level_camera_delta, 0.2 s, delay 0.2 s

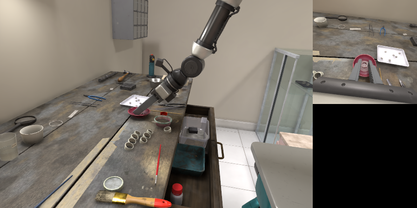R -56 322 756, -67 71 22, 31 0 95, 26. Camera 345, 1 36 93, 100 -4 0

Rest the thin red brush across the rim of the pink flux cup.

R501471493499501500500
